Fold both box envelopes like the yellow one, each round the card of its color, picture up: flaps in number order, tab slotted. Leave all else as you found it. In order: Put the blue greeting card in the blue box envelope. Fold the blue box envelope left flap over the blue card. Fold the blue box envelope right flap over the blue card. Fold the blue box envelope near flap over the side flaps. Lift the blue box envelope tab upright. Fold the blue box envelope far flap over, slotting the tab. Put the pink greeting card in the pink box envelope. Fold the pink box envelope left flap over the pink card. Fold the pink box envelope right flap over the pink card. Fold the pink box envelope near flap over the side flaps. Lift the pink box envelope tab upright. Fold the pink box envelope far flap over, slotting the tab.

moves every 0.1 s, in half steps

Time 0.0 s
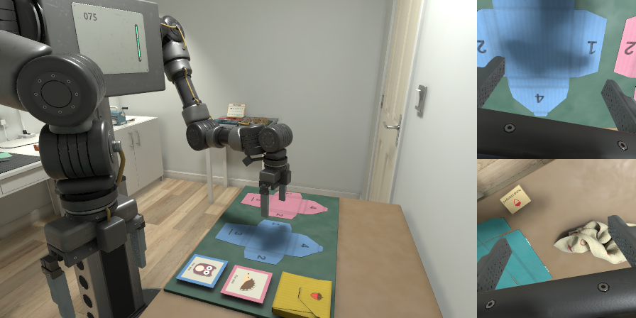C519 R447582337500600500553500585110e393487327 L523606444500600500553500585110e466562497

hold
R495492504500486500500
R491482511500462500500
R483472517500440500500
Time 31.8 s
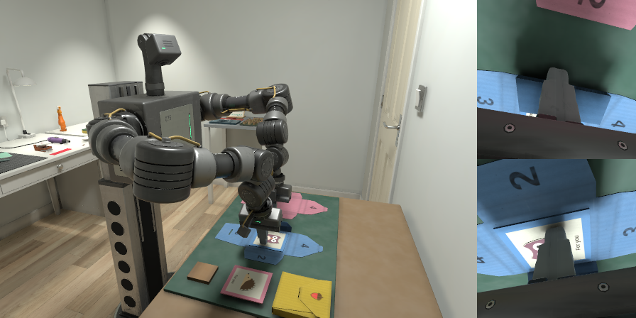C519 R514627432512594532406501533000e464546368 L522626455495599486594500466000e534535521

L489494462481500508500
R498514501 L492490475478500508500
L497486490480500504500
L498478488485500494500
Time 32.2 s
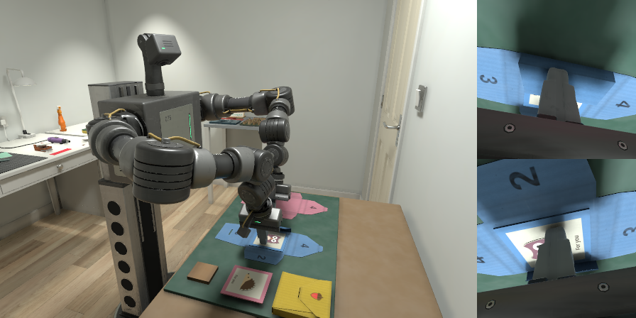C519 R514627432512594532406501533000e464546367 L521624450492595471594498466000e537538526

L496474480489500483500
L491482471491500476500
L491496471492500475500
L497514484492500475500
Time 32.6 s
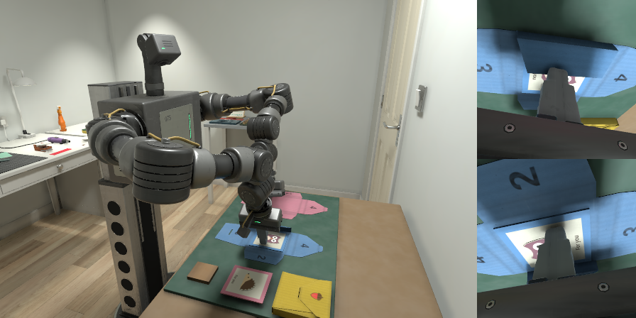C519 R514627432512594532406501533000e464546368 L519621444508593465592480467000e535535523

L502524496491500476500
L502530499494500487500
L500528497
R500504500 L500520497
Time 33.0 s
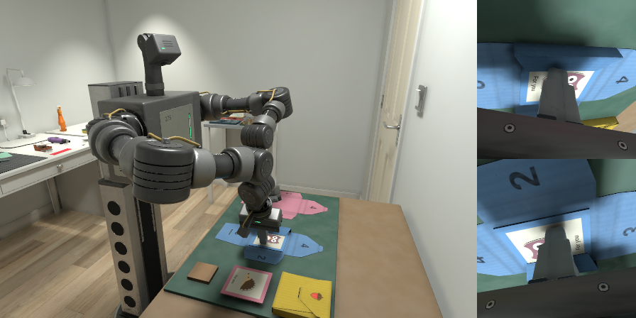C519 R514627432512594532406501533000e464546367 L519626444516591462590471468000e534538520

R498494494497500503500 L502514499
R489486468485500507500 L502512499500500500500
R479484437472500510500 L502512499
R472492417468500511500
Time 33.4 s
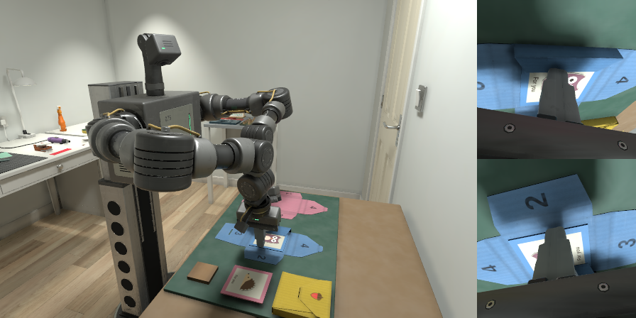C519 R511625423507598519406501533000e464542368 L519626444516591461590470468000e534539520

R468502409468500511500e494466499
R474514422472500510500e504468507
R486518449478500508500e514470517
R495514475
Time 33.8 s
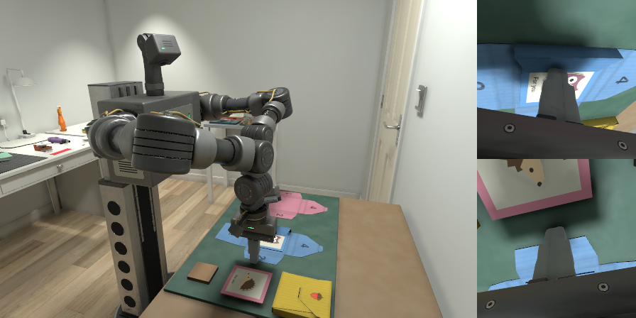C519 R506627409501600501406501534000e465535370 L519626444516591461590470468000e534539520

R499504493496500501500
R500502497
hold
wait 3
R502504499
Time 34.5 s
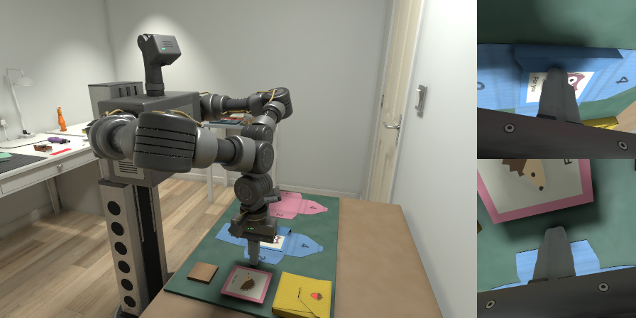C519 R506628408501600500406501534000e465535370 L519626444516591461590470468000e534539520

hold
hold
hold
R504508502
R505512506501498502500
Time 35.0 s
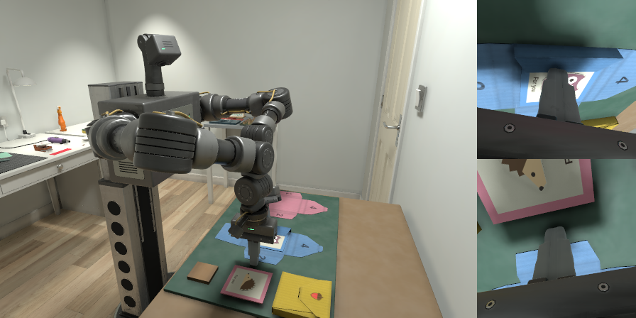C519 R506628409501600500406501534000e466535370 L519626444516591461590470468000e534539520

R505510509
R506504510
R505498509
R504494505500500500500
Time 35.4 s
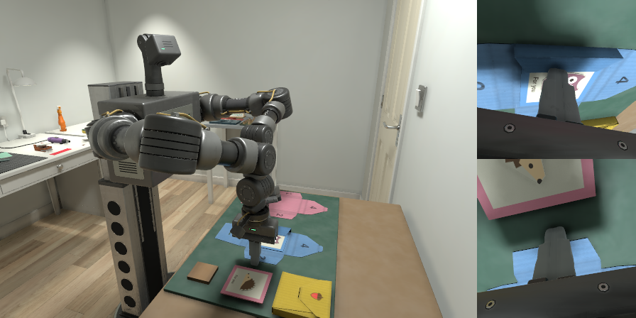C519 R507629410500600500406500533000e467536371 L519626444516591462590470468000e534539520

R502494499
R501498494
R501504494
R502510499
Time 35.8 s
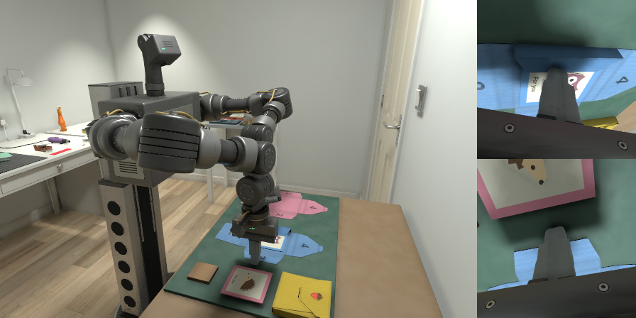C519 R507629409500600500405500533000e467535371 L519626444516591461590470468000e534539520

R503508503
R504502507
R504502507
R504500507
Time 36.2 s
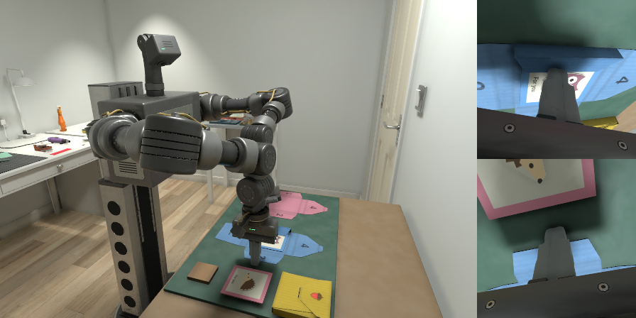C519 R507629410500600499406500533000e467536372 L519626444516591462590470468000e534539520

R504498507
R504494507
R504492507
R504490507
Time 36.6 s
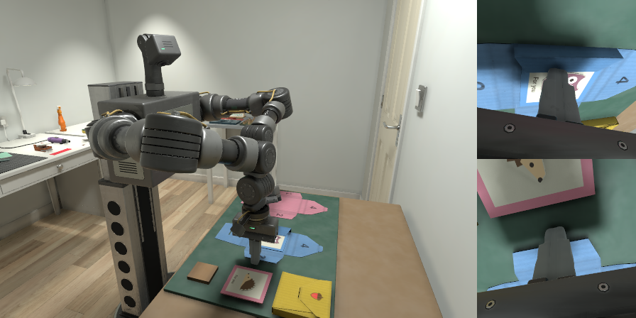C519 R507628410500600499406500533000e467535372 L519626444516591462590470468000e534539520

R504490507498500501500e508482509
R504490507494500502500e518472522
R505490509488500505500e529468535
R506490513485500504500e535474541
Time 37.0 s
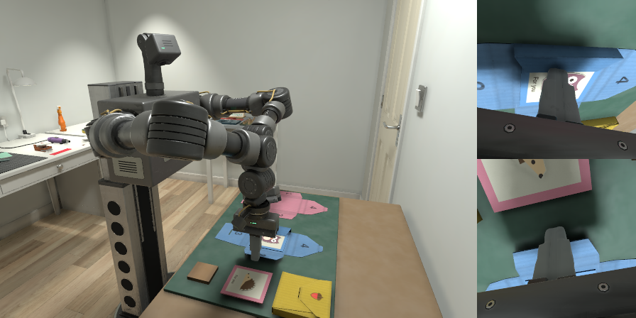C519 R507626410498600493406500533000e471530376 L519626444516591462590470468000e534539520

R509486521494498502500e523478530
R512484529507498499500e504490507
R514492535515500496500e494502492
R515498540519500495500
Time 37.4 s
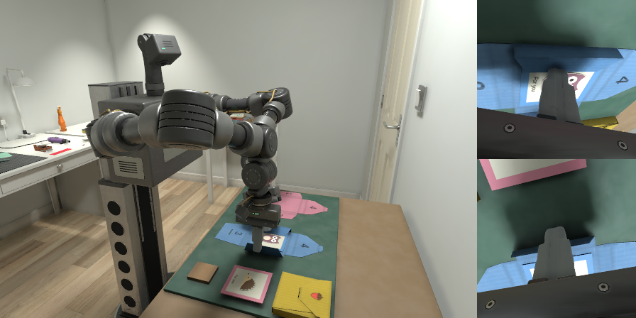C519 R509623416498600494406500533000e474527379 L519626444516591461590470468000e534539520

R515506537516500494500
R511512522510500497500
R495516481498500501500
R481518443490500503500
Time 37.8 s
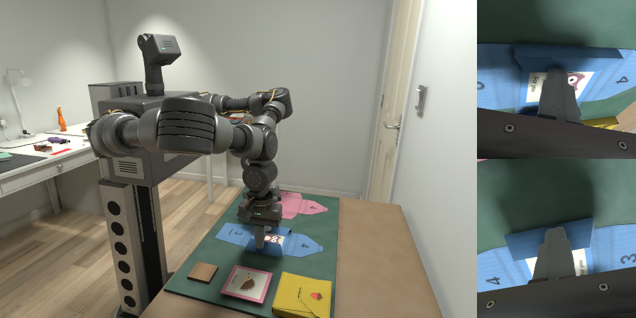C519 R510624419500600500405500533000e473530378 L519626444516591461590470468000e534539520

R484526446494500502500
R494530474504500499500
R505520512
R514506538
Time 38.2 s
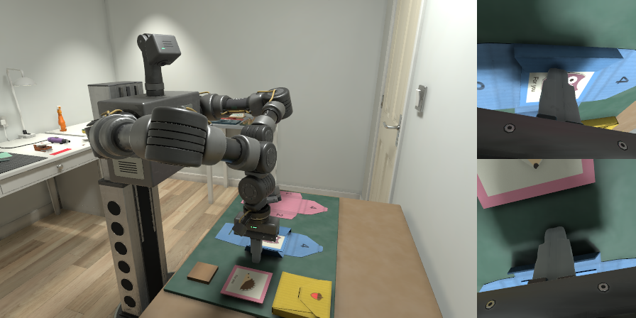C519 R508629414500600500406500533000e470533375 L519626444516591462590470468000e534539520

R514502535502500499500e522494523
R510500518506500498500e503498503
R505496509515500496500e479512478
R506490510520500493500e467516467
